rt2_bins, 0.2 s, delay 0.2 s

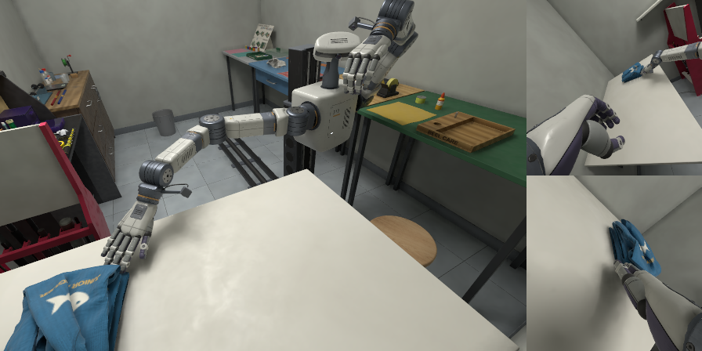R 188 -927 788, 0 -25 -97, 64 -74 19, 29, tips 56 104 74, 27 143 97, 4 153 102, -18 144 98, -40 123 85. L 370 -305 1143, 5 -25 -97, -13 96 -25, 22, tips 15 -28 124, 21 -66 125, 4 -65 125, -13 -67 121, -28 -68 109. Base. Camera 777 -917 1362, -66 48 -58, 61 79 -5

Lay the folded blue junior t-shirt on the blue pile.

0 133 139 128 129 127 127 217 128 128 128 128 128 128 128 128 127 128 128 128 128 128 128 128 128 128 128 128 128 194 128 128 128 128 128 128 128 128 128 128 128 128 128 128 128 128 128 128
